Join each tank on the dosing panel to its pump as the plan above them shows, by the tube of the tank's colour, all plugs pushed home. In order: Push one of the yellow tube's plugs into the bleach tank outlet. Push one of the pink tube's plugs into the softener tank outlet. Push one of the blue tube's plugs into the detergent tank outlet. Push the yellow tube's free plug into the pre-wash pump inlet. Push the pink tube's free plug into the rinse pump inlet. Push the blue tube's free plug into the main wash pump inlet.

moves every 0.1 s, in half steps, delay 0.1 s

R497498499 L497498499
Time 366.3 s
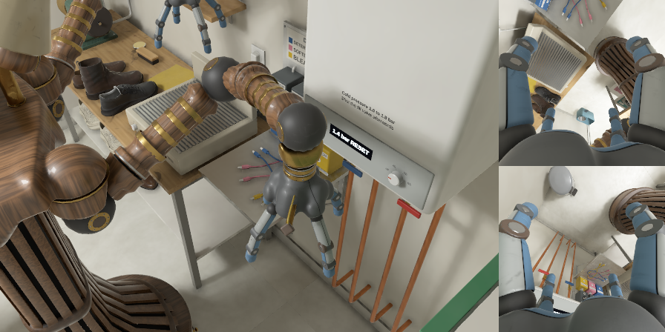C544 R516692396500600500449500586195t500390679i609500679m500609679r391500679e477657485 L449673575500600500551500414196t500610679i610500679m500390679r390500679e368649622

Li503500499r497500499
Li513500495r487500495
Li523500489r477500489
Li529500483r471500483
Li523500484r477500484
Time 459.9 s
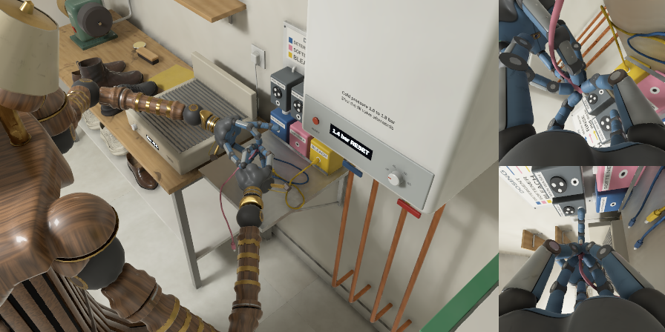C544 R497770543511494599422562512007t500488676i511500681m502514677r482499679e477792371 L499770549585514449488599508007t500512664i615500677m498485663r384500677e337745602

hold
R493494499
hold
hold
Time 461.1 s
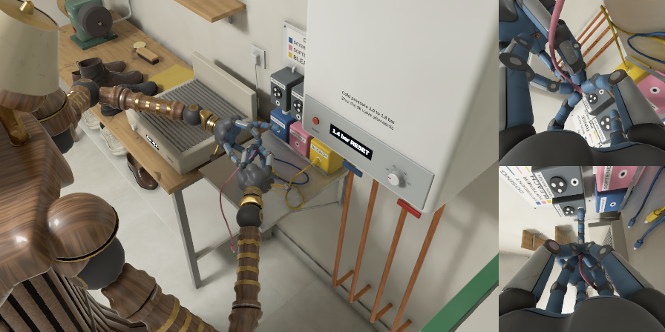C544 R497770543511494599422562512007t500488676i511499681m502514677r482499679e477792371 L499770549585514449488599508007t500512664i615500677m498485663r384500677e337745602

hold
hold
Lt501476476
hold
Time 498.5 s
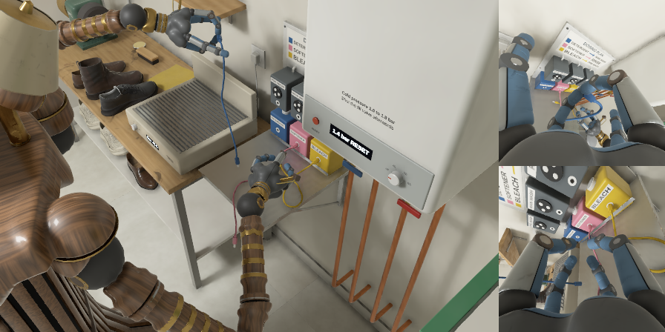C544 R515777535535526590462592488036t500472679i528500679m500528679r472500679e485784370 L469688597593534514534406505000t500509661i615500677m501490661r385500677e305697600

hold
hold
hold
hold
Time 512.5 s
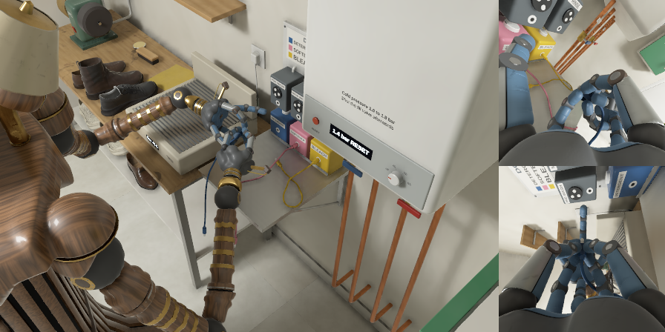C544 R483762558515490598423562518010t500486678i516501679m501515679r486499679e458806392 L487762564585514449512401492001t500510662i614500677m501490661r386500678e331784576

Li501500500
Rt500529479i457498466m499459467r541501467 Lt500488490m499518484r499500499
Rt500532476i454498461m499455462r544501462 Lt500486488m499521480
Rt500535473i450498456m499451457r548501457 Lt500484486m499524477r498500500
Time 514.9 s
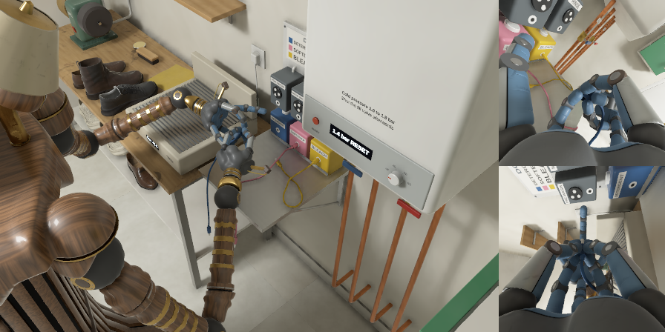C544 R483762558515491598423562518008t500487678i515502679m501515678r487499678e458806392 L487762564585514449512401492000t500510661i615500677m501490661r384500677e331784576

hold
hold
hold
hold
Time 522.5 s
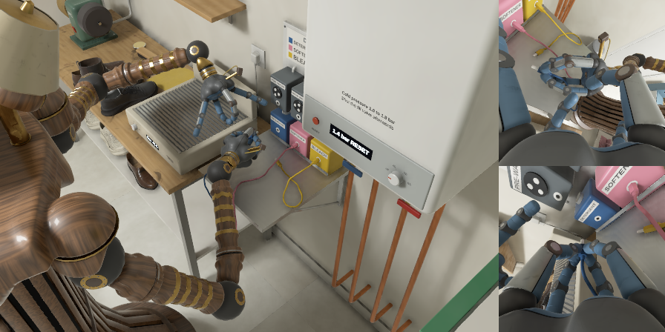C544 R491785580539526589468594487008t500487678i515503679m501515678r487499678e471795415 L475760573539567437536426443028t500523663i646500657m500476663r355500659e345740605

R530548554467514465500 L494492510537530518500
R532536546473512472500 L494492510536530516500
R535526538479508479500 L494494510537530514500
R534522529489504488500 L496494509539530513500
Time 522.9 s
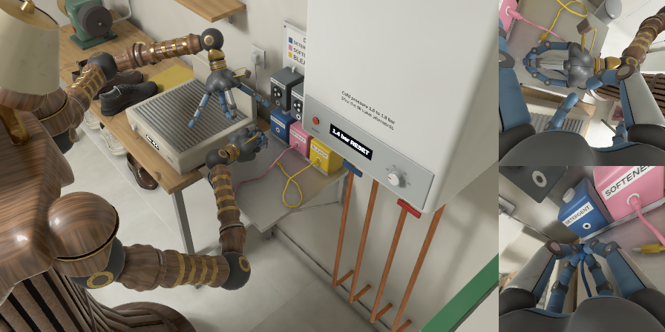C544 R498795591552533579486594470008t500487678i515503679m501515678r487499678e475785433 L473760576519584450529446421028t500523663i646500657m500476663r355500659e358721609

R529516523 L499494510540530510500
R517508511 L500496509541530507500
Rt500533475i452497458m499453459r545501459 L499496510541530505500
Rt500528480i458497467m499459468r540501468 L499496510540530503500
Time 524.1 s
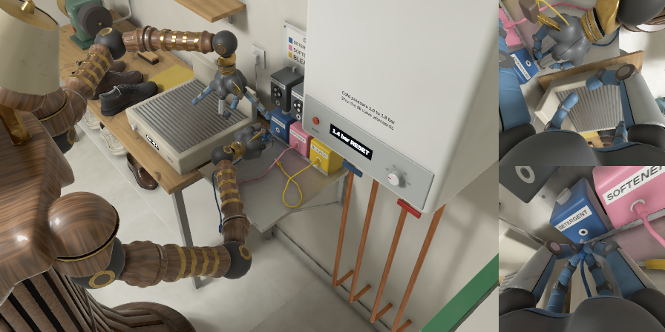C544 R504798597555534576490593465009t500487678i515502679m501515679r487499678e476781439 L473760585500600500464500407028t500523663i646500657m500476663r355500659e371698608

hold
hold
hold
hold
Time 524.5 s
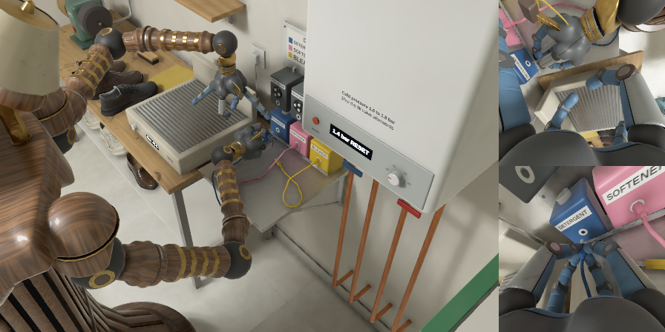C544 R504799596555534576490593465009t500487678i515502679m501515679r487499678e476781439 L473760586499600500464500407028t500523663i646500657m500476663r355500659e371698608

hold
hold
hold
hold
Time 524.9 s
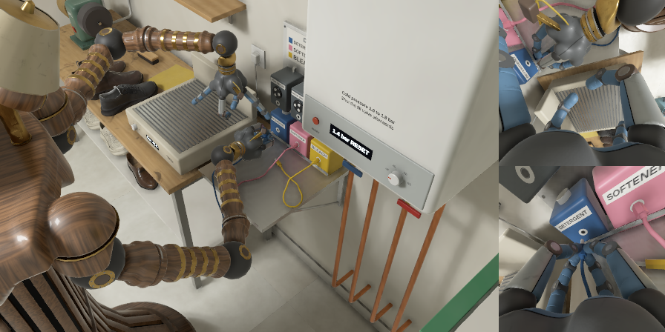C544 R504799596555534576490593465009t500487678i515502679m501515679r487499678e476781439 L473760586499600500464500407028t500523663i646500657m500476663r355500659e371698608

hold
hold
hold
hold
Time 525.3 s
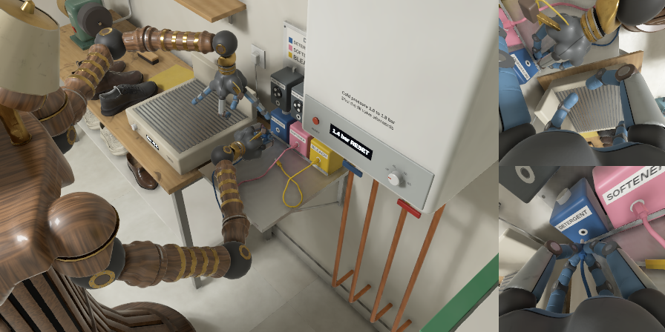C544 R504799596555534576490593465009t500487678i515502679m501515679r487499678e476781439 L473760586499600500464500407028t500523663i646500657m500476663r355500659e371698608

hold
hold
hold
hold
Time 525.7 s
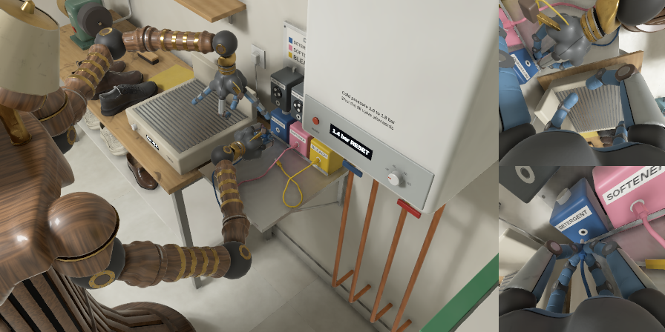C544 R504799596555534576490593465009t500487678i515502679m501515679r487499678e476781439 L473760586499600500464500407028t500523663i646500657m500476663r355500659e371698608

hold
hold
hold
hold
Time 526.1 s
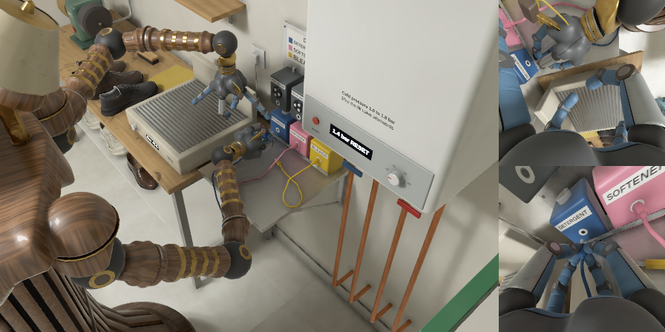C544 R504799596555534576490593465009t500487678i515502679m501515679r487499678e476781439 L473760586499600500464500407028t500523663i646500657m500476663r355500659e371698608

hold
hold
hold
hold
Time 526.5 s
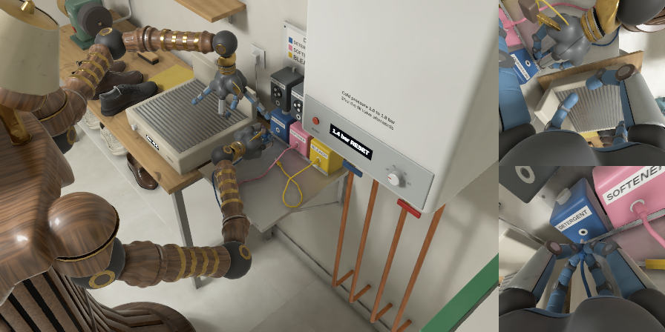C544 R504799596555534576490593465009t500487678i515502679m501515679r487499678e476781439 L473760586499600500464500407028t500523663i646500657m500476663r355500659e371698608

hold
hold
Ri461498471
hold
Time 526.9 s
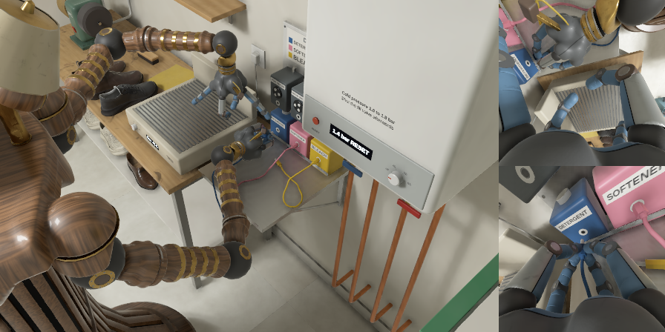C544 R504799596555534576490593465009t500487678i515502679m501515679r487499678e476781439 L473760586499600500464500407028t500523663i646500657m500476663r355500659e371698608

hold
hold
R507498505498504501500t500527482i460498470m499462471r537501471
R515498510497506504500t500527481i459498469m499461470r538501470
R517498514496504505500
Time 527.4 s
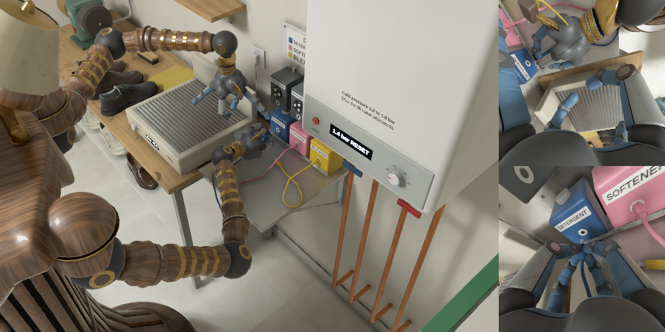C544 R505799597556534576490593465009t500487678i515502679m501515679r487499678e476780440 L473760586499600500464500407028t500523663i646500657m500476663r355500659e371698608

R517498514497504504500
R517498511
R514498508
R514496508
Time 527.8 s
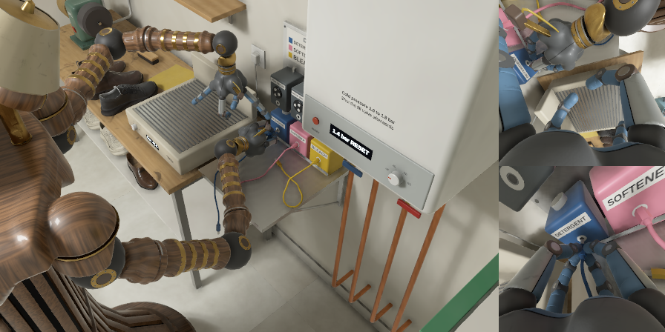C544 R509799600557538573486592464009t500487678i515502679m501515679r487499678e476777445 L473760586499600500464500407028t500523663i646500657m500476663r355500659e371698608

R514496508
R516496509t500529479i457498465m499459467r540501467
R523498513t500532476i453498460m499454462r544501462
R524498514500500500500t500535472i450497454m499451456r548501456
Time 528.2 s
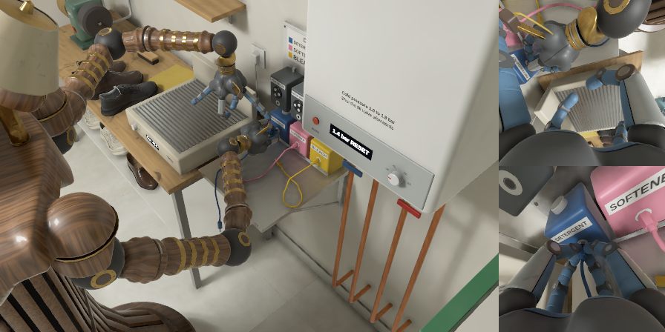C544 R511799602557538573486592463008t500487678i515503679m501515679r487499678e476775447 L472759585500600500464500407028t500523663i646500657m500476663r355500659e371698608

R527498515t500536471i449496452m499449452r550501452
hold
hold
hold
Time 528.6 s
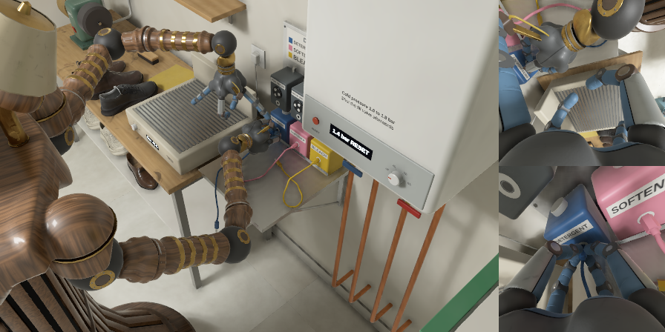C544 R512799603557538573486592463008t500489677i514505678m500516679r487500678e476774448 L472759585500600500464500407028t500523663i646500657m500476663r355500659e372698607

hold
hold
hold
hold
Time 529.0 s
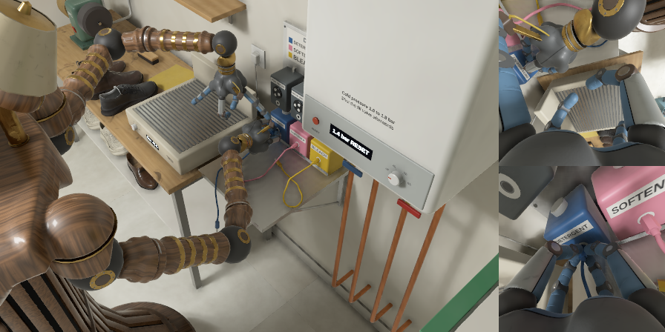C544 R512799603557538573486592463007t500489677i514505678m500516679r487500678e476774448 L472759585500600500464500407028t500523663i646500657m500476663r355500659e372698607

hold
hold
hold
hold
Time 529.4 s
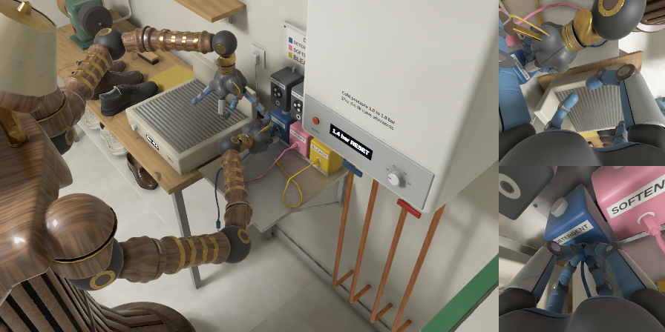C544 R512799603557538573486592463007t500489677i514506678m500516679r487500678e476774448 L472759585500600500464500407028t500523663i646500657m500476663r355500659e372698608

R528500517
R531500519
hold
hold
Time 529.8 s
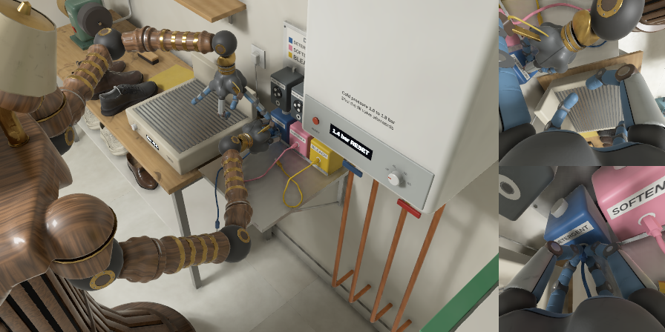C544 R513799604557538573486592463007t500490676i513507677m499517679r487499678e476773448 L472759585500600500464500407028t500523663i646500657m500476663r355500659e372698608

Rt500531475i451491455r549501454
hold
hold
hold
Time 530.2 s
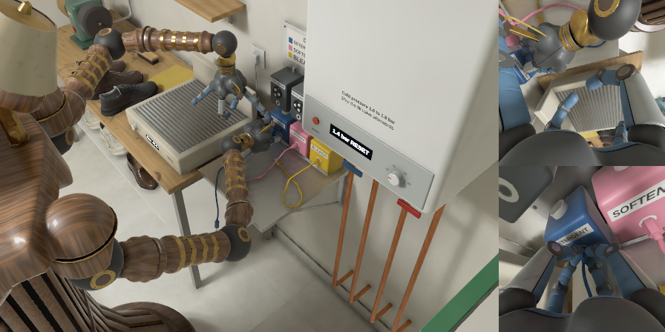C544 R513799604557538573486592463007t500491675i513509677m498518679r488499678e477773449 L473759585500600500464500407028t500523663i646500657m500476663r355500659e372698608

hold
L491494512
L478488526
L467482539
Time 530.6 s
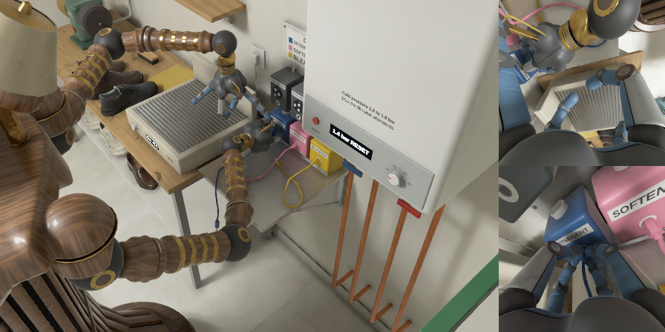C544 R513799604557538573486592463007t500491675i513509677m498518679r488499678e477773449 L472759586499600500464500407028t500523663i646500657m500476663r355500659e371698608

L463480545
L468482538
L480488525500500500500
L491494512
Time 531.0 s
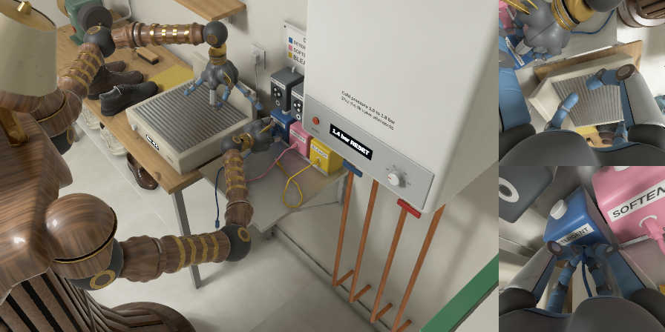C544 R513799604557538573486592463007t500491675i513509677m498518679r488499678e477773449 L464755595500600500464500407028t500523663i646500657m500476663r355500659e362696609

L497498504
hold
hold
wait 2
L503500501
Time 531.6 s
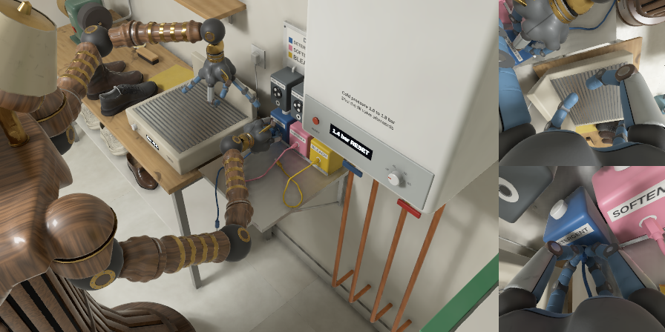C544 R513799604557538573486592463007t500491675i513509677m498518679r488499678e477773449 L463754597500600500464500407028t500523663i646500657m500476663r355500659e361696609

hold
hold
L502500499
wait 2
R516500507t500517489i471495481m501468480r529501481 L501500497500502500500t500504500m500496500
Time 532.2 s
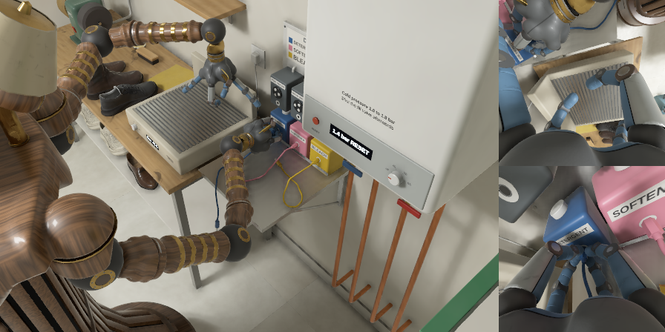C544 R513799604557538573486592463007t500491675i513509677m498518679r488499678e477773449 L463754597500600500464500407028t500523663i646500657m500476663r355500659e361696609

R508500502t500499500i499500500m500499500r501500500 L501500497500504500500
R504500500i501500500m500501500r499500500 L500500500500508500500m500497500
R504500498t500499499i501500499m500501499r499500499 L499498498500510500500
R501500497t500498500i501499499m500500499r499500499 L498496496500510500500t500501500
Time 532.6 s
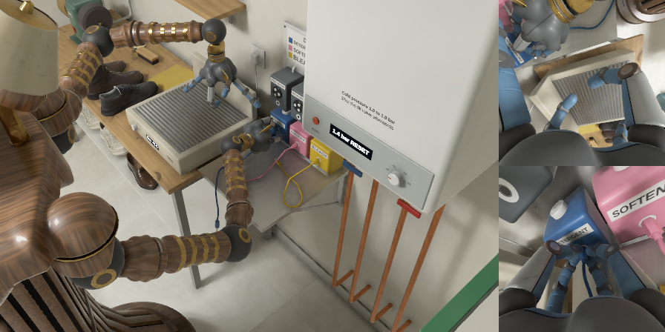C544 R513799604557538573486592463011t500490675i515510678m498521681r485499679e477773448 L464755598500600500460500408035t500527663i646500657m500472663r355500659e361696609

R499498494t500497500i502499499m500501499r498500499 L497496495502510499500
R487490480t500488502i509495501m501507499r490501500 L498496496502510499500
R474482466t500482503i513493501m501510498r486501500 L498496496500510500500
R466470455t500487503i510493502m502509499r487501501e500522470 L500496496500510500500
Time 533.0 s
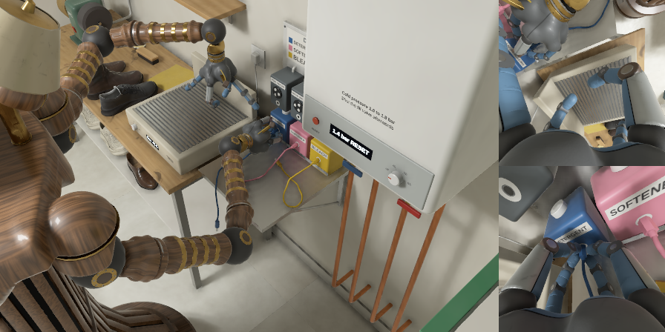C544 R512798602557538573486592463023t500482676i520507677m499525679r480499678e477774447 L464755598500600500453500412036t500528663i646500657m500472663r355500659e361696609

R462462448m501503500r494501501e500524466 L500498496500510500500
R458450436t500500501i501498501m500499501r499501501 L498498496500510500500
R458442427i500499500 L498498496500510500500
R474438416501500502500i500499500m500498500 L498498496500510500500
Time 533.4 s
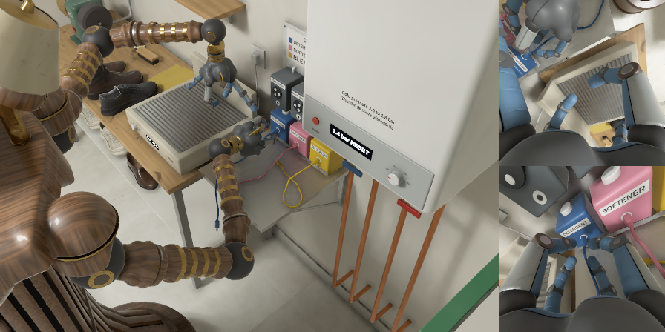C544 R503789589557538573486592464037t500472679i528501679m500529679r471500679e478780438 L464755598500600500446500416036t500528663i646500657m500472663r355500659e361696609

R497444408505500504500r501500500 L503500496500510500500
R523450405508498507500 L518510488502510499500
R538456404511498508500 L540520478502510499500
R548460405512498509500 L562532468500510500500
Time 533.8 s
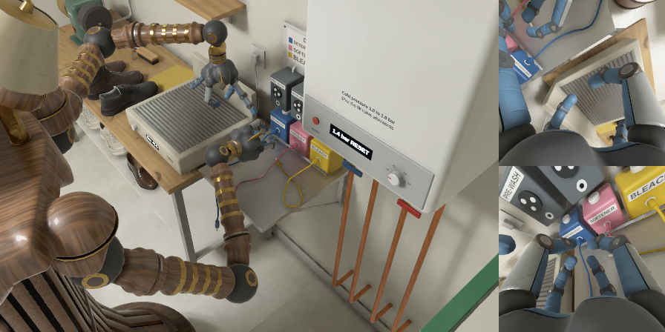C544 R504777570555536575483593467036t500473679i527500679m500528679r472500679e480785422 L466756596500600500440500420036t500528663i646500657m500472663r355500659e362697609

R549462407512498509500 L575542461501510502500
R549462407512498509500e499518416 L580546458502510499500
R548462405512498509500e495516416 L580546458502510499500
R548458405511496508500e498508417 L578550459502510499500
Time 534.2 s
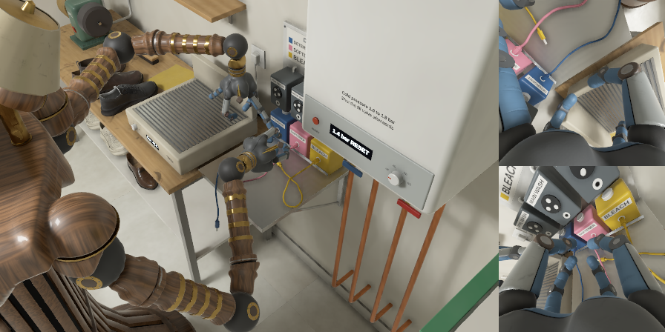C544 R514769550552533579477594476036t500473679i527500679m500528679r472500679e480790403 L483766588500600500434500425036t500528663i646500657m500472663r355500659e378701606

R548460405511496508500 L576556460501510497500
R551462406512498509500 L572564465501512497500
R549460407512498509500 L566570466501510497500
R549460407510496510500e501488419 L557576471501508497500
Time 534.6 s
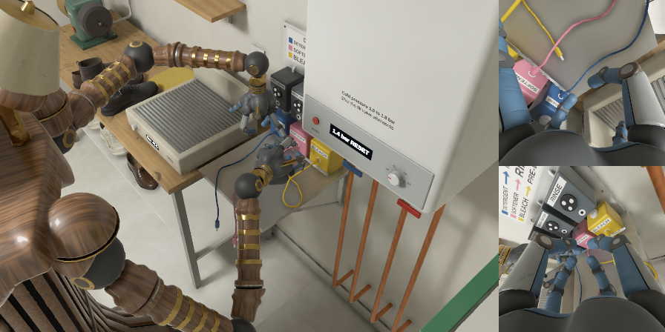C544 R525761530548529583471594483036t500473679i527500679m500528679r472500679e479792384 L499780581499600500428499431036t500528663i646500657m500472663r355500659e395707601

R548462405510496510500 L546576475502506499500
R547462408512496509500 L532562483
R544464414511496508500 L518544488
R534470433508496507500 L507520496
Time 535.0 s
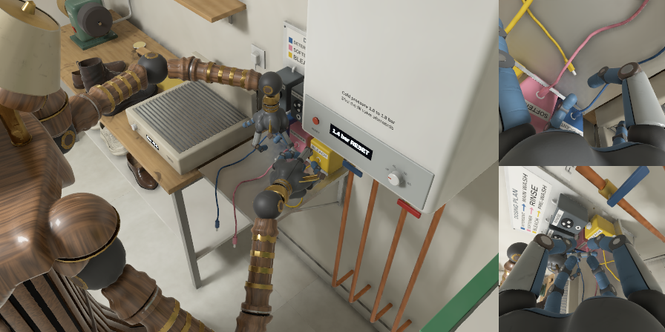C544 R536753510544525586465593490036t500473679i527500679m500528679r472500679e478789366 L509795576499600500425499433036t500528663i646500657m500472663r355500659e406715595

R522480453506498506500
R512488475 L498498501499500498500
L497500499
L497500499
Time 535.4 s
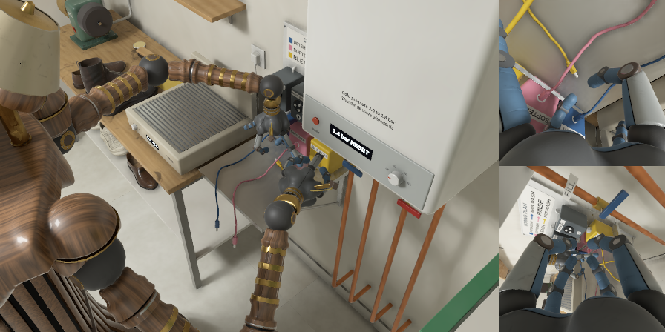C544 R540749502542524588462592493036t500473679i527500679m500528679r472500679e478785356 L510796575500600500425500433036t500528663i646500657m500472663r355500659e407717594

hold
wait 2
L497496499
L496496500
hold
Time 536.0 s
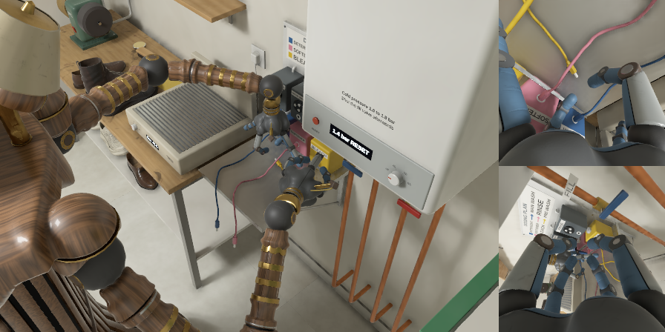C544 R540749502542524588462592493036t500473679i527500679m500528679r472500679e478785356 L510796576500600500425500433036t500528663i646500657m500472663r355500659e407717594

hold
hold
R497498499 L503514496
L508532493500502500500
L511548491
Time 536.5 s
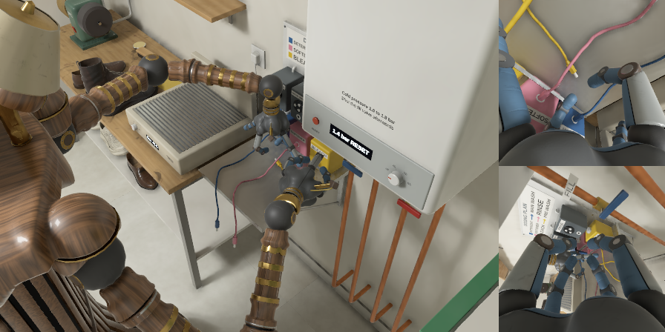C544 R540749502542524588462592493036t500473679i527500679m500528679r472500679e478785356 L510797575500600500425500433036t500528663i646500657m500472663r355500659e407717594

L512552493500502500500
L508546493
L503536496
L499530498e506528490
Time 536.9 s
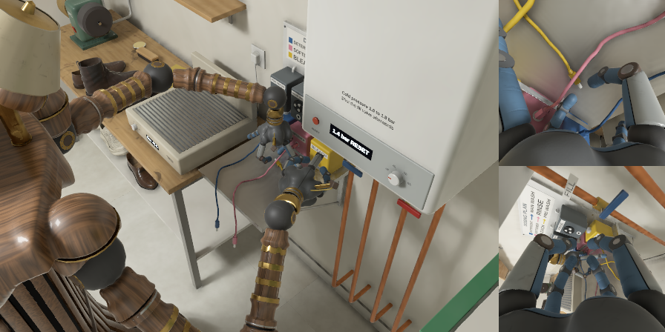C544 R540749502542524588462592493036t500473679i527500679m500528679r472500679e478785356 L512808574499600500424499435036t500528663i646500657m500472663r355500659e410723591

L497528499
L497518499
hold
Li498500502
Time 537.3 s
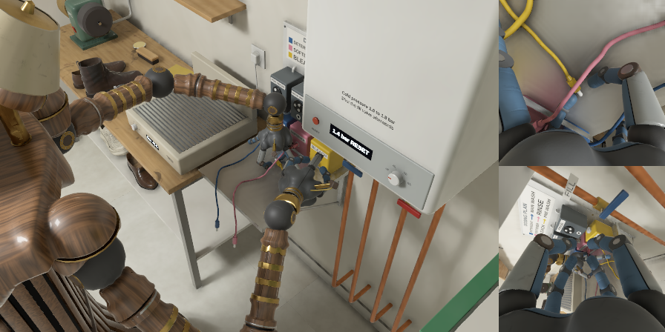C544 R540749502542524588462592493036t500473679i527500679m500528679r472500679e478785356 L513814574500600500424500435036t500528663i647500656m500472663r355500659e410727590

Lt500497500m500503500r499500499
Lt500495500i499500501m500505500
hold
Lt500496500m500505500
Lt500496500m500505500
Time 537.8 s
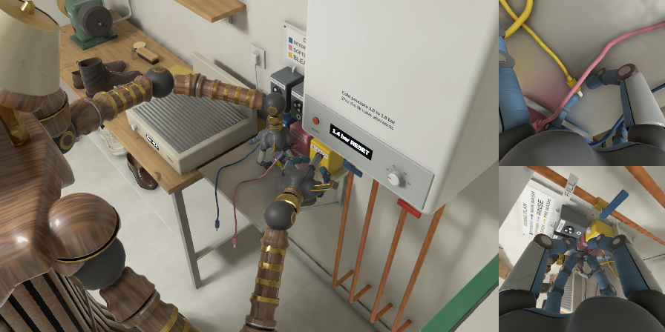C544 R540749502542524588462592493036t500473679i527500679m500528679r472500679e478785356 L513814574500600500424500435028t500524663i648500656m500476663r356500659e410727590

Lt500496500m500505500
Lt500495500m500505500
Lt500495500m500505500
Lt500495501m500505500
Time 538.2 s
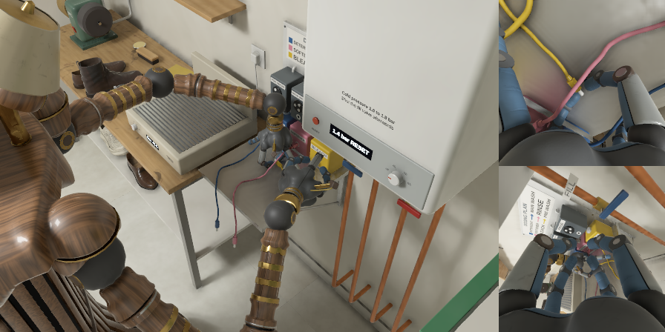C544 R540749502542524588462592493036t500473679i527500679m500528679r472500679e478785356 L513814574500600500424500435018t500519663i648500656m500482663r356500660e410727590

Lt500495500m500505499
Lt500495500m500506500
Lt500495500m500505500
Lt500496497i496500504m500506496r499500499
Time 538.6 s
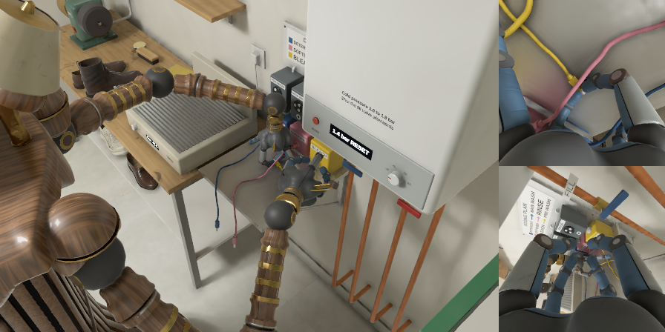C544 R540749502542524588462592493036t500473679i527500679m500528679r472500679e478785356 L513814574500600500424500435007t500513663i648500656m500487663r356500660e410727590

Lt500495497i494500505m500507495r501500500
Lt500495496m500508495r501500501
hold
Lt500496497i495500504m500506496r498500499
